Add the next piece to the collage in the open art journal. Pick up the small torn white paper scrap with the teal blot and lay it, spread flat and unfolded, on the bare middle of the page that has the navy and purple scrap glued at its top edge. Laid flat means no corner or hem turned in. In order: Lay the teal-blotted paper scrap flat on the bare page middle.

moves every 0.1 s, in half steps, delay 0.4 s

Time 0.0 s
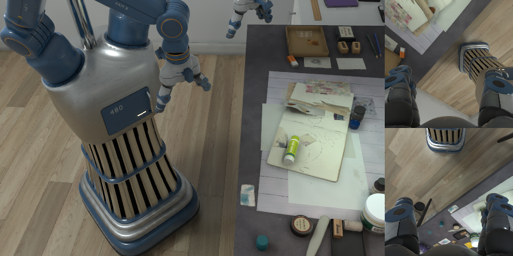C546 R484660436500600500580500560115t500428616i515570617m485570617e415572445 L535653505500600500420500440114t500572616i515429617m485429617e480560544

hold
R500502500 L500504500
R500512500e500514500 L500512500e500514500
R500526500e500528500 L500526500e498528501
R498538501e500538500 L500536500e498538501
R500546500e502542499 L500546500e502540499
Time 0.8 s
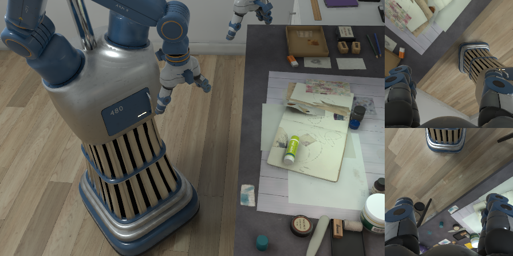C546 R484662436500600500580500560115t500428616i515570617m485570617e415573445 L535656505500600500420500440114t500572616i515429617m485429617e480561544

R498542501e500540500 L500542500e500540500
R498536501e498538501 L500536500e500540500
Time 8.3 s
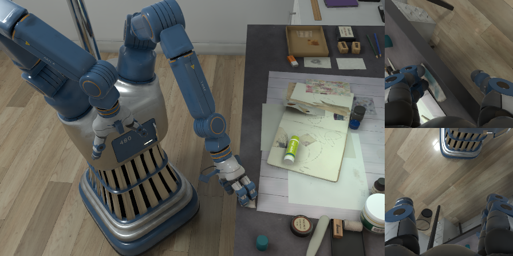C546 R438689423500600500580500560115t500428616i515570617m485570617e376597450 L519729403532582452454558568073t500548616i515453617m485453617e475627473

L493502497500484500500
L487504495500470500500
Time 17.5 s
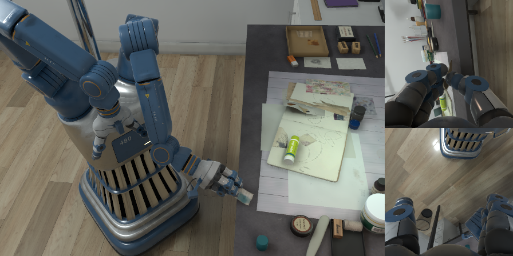C546 R438689423500600500580500560115t500428616i515570617m485570617e375597450 L515719399584538461466593516000t500507612i515489617m485488618e458635463

L522468497
L519474496
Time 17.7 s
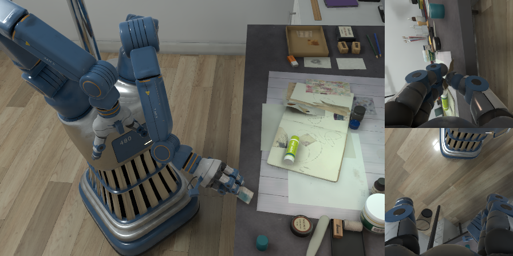C546 R438689423500600500580500560115t500428616i515570617m485570617e375597450 L516716399584538461466593516000t500507612i515489617m485487618e458634464

L512486499
hold
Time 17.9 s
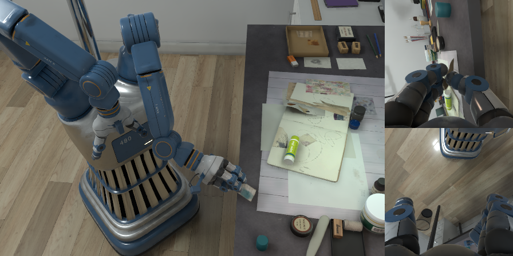C546 R438689423500600500580500560115t500428616i515570617m485570617e375597450 L518712399584538461466593516000t500507612i515489617m485487618e459631466

hold
hold
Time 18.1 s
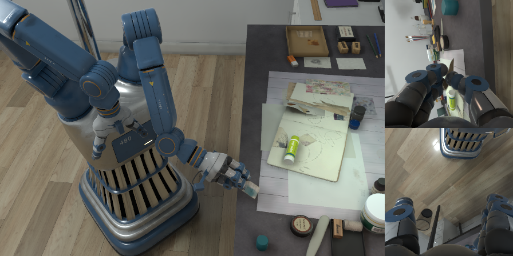C546 R438689423500600500580500560115t500428616i515570617m485570617e375597450 L520709398584538461466593516000t500507612i515489617m485487618e460629467

L508480511
L516460523
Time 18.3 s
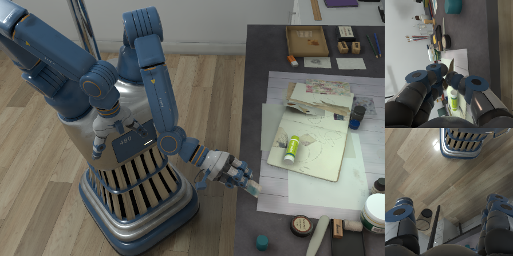C546 R438689423500600500580500560115t500428616i515570617m485570617e375597450 L521708398584538461466593516000t500507612i515489617m485487618e461629468

L526450540
L536450558501498502500
L546462572502496503500
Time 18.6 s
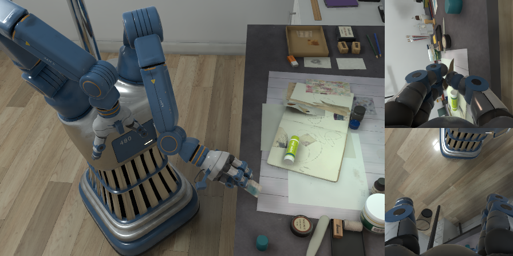C546 R438689423500600500580500560115t500428616i515570617m485570617e375597450 L521708398584538461466593516000t500507612i515489617m485487618e461629468

L553476585502496503500e529458551
L555488591501496504500e530464550
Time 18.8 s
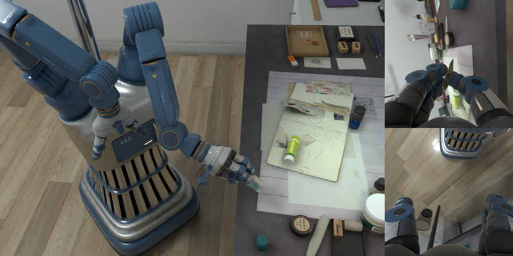C546 R438689423500600500580500560115t500428616i515570617m485570617e375597450 L523704401584538461466593516000t500507612i515489617m485487618e462625470

L555496591502496506500e535470549
L555500591502494506500e539476551
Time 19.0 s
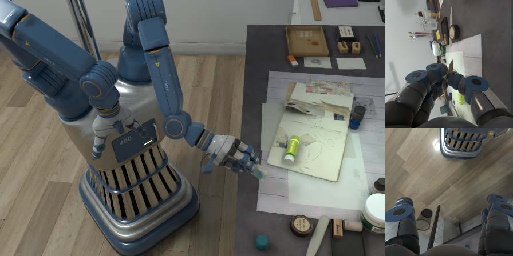C546 R438689423500600500580500560115t500428616i515570617m485570617e376597450 L526698407584538461465592516000t500507612i515489617m485487618e464619476

L555500591502494506500e538480554
L556500593503496505500e537482555
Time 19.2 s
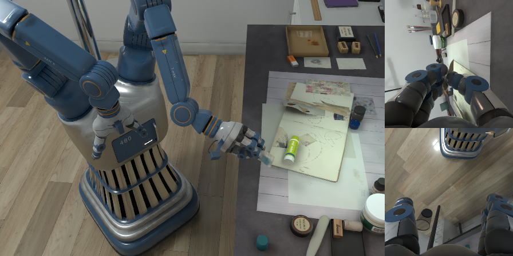C546 R438689423500600500580500560115t500428616i515570617m485570617e376597450 L532696416584539463464592516000t500507612i515489617m485487618e467614482

L554498594503496505500
L553500592502494506500e545486566
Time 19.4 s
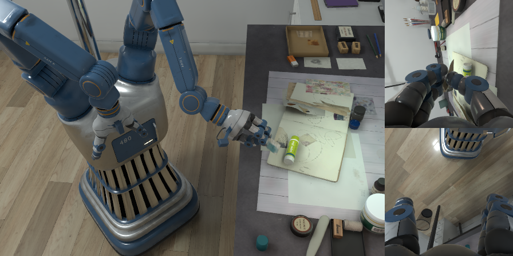C546 R438689423500600500580500560115t500428616i515570617m485570617e376597450 L538695426584541464462591516000t500507612i515489617m485487618e471611487

L555500591502494506500e549490576
L555500591502496506500e548494581
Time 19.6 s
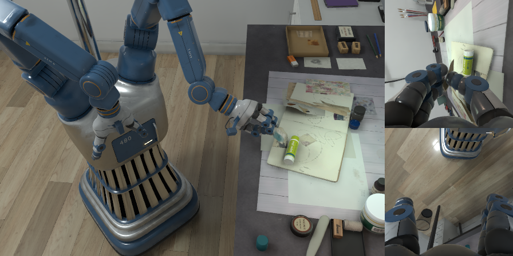C546 R438689423500600500580500560115t500428616i515570617m485570617e376597450 L544695436583544466459590516000t500507612i515489617m485487618e475609493

L555498591502496506500e539496580
L553498592502496503500e533498577
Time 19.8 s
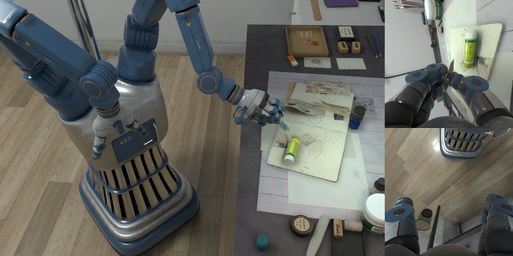C546 R438689423500600500580500560115t500428616i515570617m485570617e376597450 L550695446583546468457589516000t500507612i515489617m485487618e479607500

L553500592502496503500e527502576
L555500591501496504500e525504573
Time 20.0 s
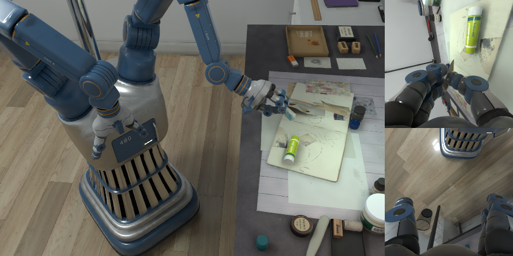C546 R438689423500600500580500560115t500428616i515570617m485570617e376597450 L556695456583548470455588516000t500507612i515489617m485487618e484606508

L554502587501498504500e522506565
L541514569e522512545
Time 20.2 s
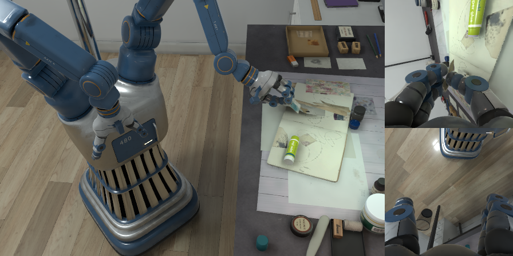C546 R438689423500600500580500560115t500428616i515570617m485570617e376597450 L562695467582550472453587516000t500507612i515489617m485487618e489605517

L532526548e527520528
L527534538e531526527
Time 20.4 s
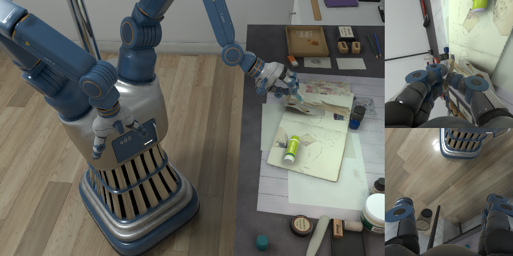C546 R438689423500600500580500560115t500428616i515570617m485570617e376597450 L568695477582551474451586516000t500507612i515489617m485487618e492605525

L525542531e542538542
L521556522e554554552
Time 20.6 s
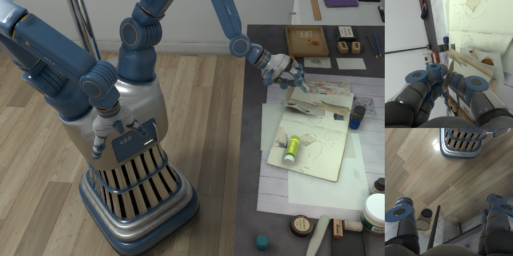C546 R438689423500600500580500560115t500428616i515570617m485570617e376597450 L573696486581552475450585515000t500507612i515489617m485487618e494606532

L516558513500498500500e555560550
L511548505e543552536
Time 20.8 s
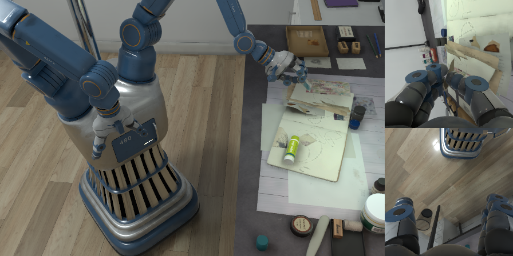C546 R438689423500600500580500560115t500428616i515570617m485570617e376597450 L577698492581553474450585516000t500507612i515489617m485487618e497608536

L504528499e526534523
L500512500
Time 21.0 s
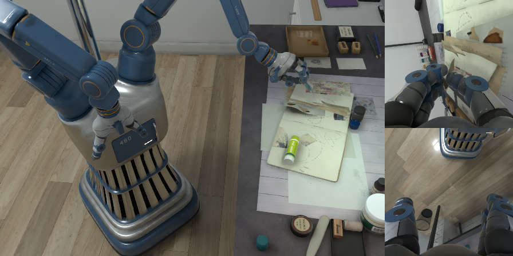C546 R438689423500600500580500560115t500428616i515570617m485570617e376597450 L580703495581553474450585516000t500507612i515489617m485487618e501612540

hold
hold
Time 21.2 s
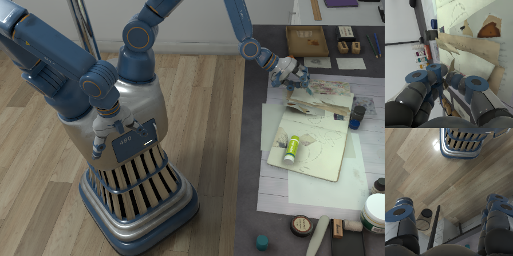C546 R438689423500600500580500560115t500428616i515570617m485570617e375597450 L582710497581553475449585515000t500507612i515489617m485487618e507619545

L500498500502500506500t500508503i500497501m500499499
L500494500504500512500t500514504i500491501m500493499
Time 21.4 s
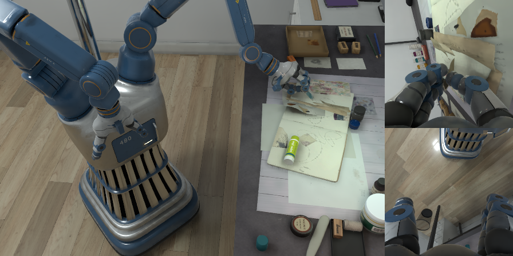C546 R438689423500600500580500560115t500428616i515570617m485570617e376597450 L582713496581553475449585515000t500507612i515489617m485487618e511623548

L499494498505500514500t500517503i500488501m500489500
L498500501505500514500t500512501i500490500m500491500
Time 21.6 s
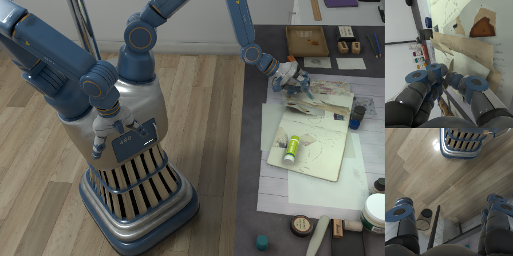C546 R438689423500600500580500560115t500428616i515570617m485570617e376597450 L582713497581553475450585515000t500507612i515489617m485487618e511623548

L497504502504500512500
L497502502504500512500
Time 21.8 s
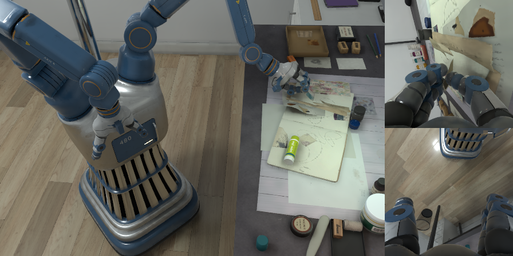C546 R438689423500600500580500560115t500428616i515570617m485570617e376597450 L582713497580554476448584516000t500508613i515489617m485487618e511623548

L492500503505500514500
L490500503504500512500
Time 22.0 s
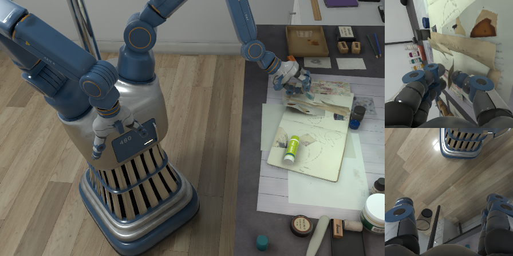C546 R438689423500600500580500560115t500428616i515570617m485570617e376597450 L582713497577559477444581517012t500518616i515483617m485483617e509621547

L485500503
L483500504500500503500
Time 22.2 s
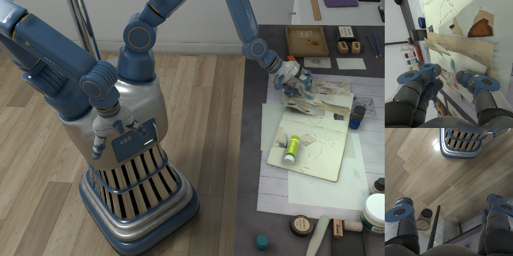C546 R438689423500600500580500560115t500428616i515570617m485570617e376597450 L582713497574563477440578518022t500523616i515479617m485479617e509620546

L480498507
L477494509
